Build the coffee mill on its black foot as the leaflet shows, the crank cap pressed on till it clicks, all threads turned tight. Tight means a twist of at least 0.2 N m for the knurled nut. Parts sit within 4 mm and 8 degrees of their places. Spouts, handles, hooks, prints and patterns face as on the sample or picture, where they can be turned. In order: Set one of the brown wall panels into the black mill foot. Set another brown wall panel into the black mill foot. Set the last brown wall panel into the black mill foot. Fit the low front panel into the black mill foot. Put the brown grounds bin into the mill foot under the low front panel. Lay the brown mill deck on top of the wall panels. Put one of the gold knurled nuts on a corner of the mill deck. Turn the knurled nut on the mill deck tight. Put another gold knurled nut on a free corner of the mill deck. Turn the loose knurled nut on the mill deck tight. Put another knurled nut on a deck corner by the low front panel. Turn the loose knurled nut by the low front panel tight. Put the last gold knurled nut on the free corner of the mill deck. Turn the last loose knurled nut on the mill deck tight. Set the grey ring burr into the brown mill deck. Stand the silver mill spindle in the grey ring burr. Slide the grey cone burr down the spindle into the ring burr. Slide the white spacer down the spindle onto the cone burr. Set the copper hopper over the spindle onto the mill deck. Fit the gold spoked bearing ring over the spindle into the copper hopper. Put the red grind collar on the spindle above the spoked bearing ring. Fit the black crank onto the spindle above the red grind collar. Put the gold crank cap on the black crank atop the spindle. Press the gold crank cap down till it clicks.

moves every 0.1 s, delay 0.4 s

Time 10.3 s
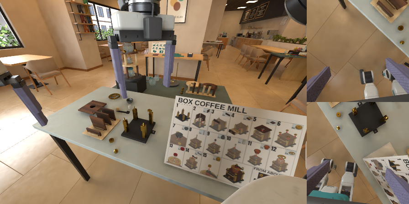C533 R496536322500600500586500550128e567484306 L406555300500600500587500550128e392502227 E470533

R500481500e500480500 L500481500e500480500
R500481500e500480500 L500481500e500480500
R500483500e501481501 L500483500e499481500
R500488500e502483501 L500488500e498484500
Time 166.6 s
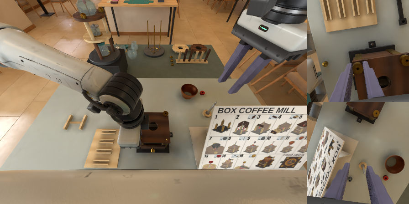C554 R557561310500600500473500596038e618496265 L486605283500600500522500597024e415518300 E500554

L501501500500554500500e501500500
L501501500500554500500
L501501500500555500500
L501501500500555500500
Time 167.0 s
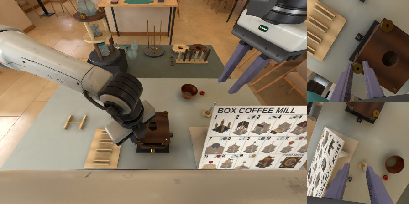C554 R557561310500600500473500596038e618497265 L486605283500600500587500549024e415520300 E500554

L501501500500555500500e500502501
L501501500500555500500
L501501500500555500500
L501501500500554500510e501500500
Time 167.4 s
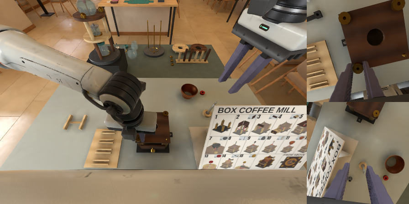C554 R557561310500600500473500596038e618496265 L486605283500600500595500469024e415520300 E500554

L501501500500554500500
L501501500500547500500
L501501500500508500500
L500502500500467500500e501499500
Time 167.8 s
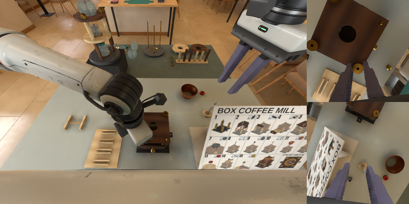C554 R557561310500600500473500596038e618497265 L486605283500600500540500409024e415520300 E500554

L500501500500449500500
L500500500500446500500
L500500500500446500500
L500500501500445500500e501495499
